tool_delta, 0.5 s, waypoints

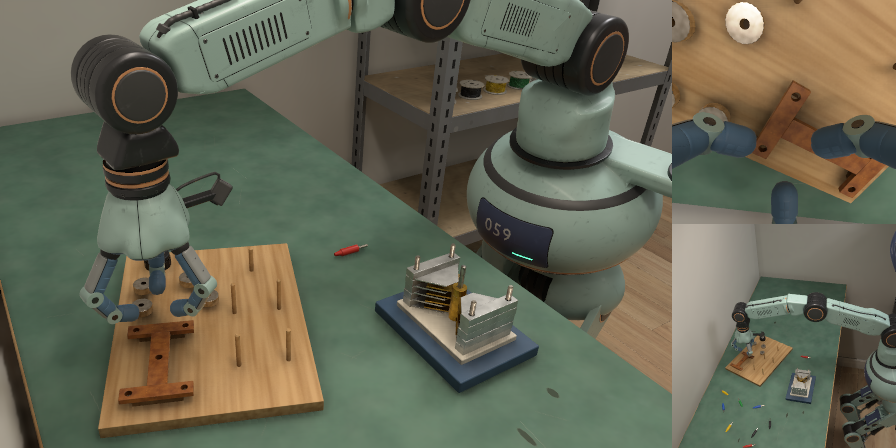R -181 435 534, 0 100 0, 19 0 -98, 39, tips 0 -28 133, 23 14 132, -24 14 132. Base. Camera 497, 2 52 86, 100 -3 0

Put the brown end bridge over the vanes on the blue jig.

R500500540500500501501t500500500i500500500m499501500 B500500500
